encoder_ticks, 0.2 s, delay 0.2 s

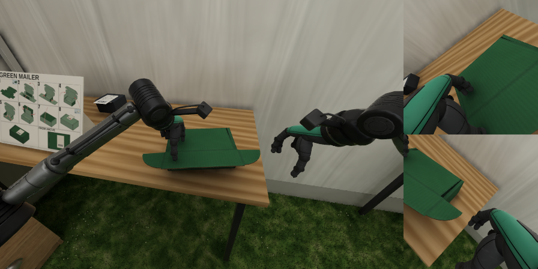R joints 42 52 -11 126 56 -92 34, 505 -231 898, -3 13 -99, 99 11 -2, 75, tips 15 2 124, 24 92 126, 6 91 125, -10 40 66, -21 39 60. L joints 76 32 -53 109 41 -97 53, 571 75 891, -1 0 -100, -100 5 1, 74, tips 15 -2 125, 24 -91 126, 6 -91 125, -10 -41 65, -22 -39 59. Torso joints 150. Base. Head 0 21. Camera 205 0 1202, 81 0 -59, 0 -100 0
2528,2637,1928,3485,2688,997,2439,75,15,2,124,24,92,126,6,91,125,-10,40,66,-21,39,60,2915,2407,1449,3289,2509,950,2648,74,15,-2,125,24,-91,126,6,-91,125,-10,-41,65,-22,-39,59,150,0,0,2048,2047,2292

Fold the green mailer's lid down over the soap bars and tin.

2528,2637,1927,3484,2687,997,2439,75,15,1,124,24,92,125,6,91,125,-10,40,65,-21,39,59,2901,2418,1445,3302,2497,962,2652,73,14,-3,125,24,-91,126,6,-91,125,-10,-41,65,-21,-39,59,150,0,0,2048,2049,2294
